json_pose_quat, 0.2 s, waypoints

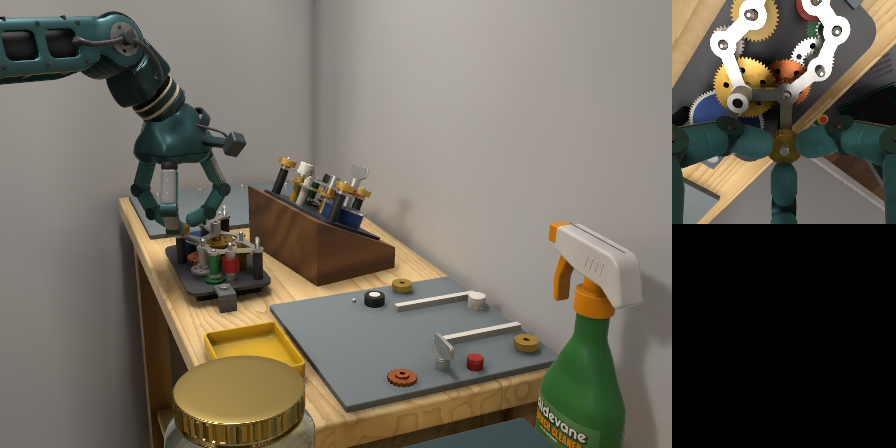R 267 200 64, 0 0 -100, -85 -53 0, 19, tips 0 -17 137, 16 9 137, -15 9 137. Base. Camera 458 -701 379, 1 95 -32, 100 -1 1
{"arm": {"position": [0.267, 0.200, 0.064], "rotation": [0.001, -0.875, 0.485, -0.002], "gripper": 0.019, "thumb": [0.000, -0.017, 0.137], "index": [0.016, 0.009, 0.137], "middle": [-0.015, 0.009, 0.137]}, "base": [0.000, 0.000, 0.000]}

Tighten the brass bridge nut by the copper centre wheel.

{"arm": {"position": [0.267, 0.200, 0.062], "rotation": [0.001, -0.758, 0.653, -0.002], "gripper": 0.004, "thumb": [0.000, -0.014, 0.134], "index": [0.010, 0.006, 0.133], "middle": [-0.010, 0.006, 0.133]}}
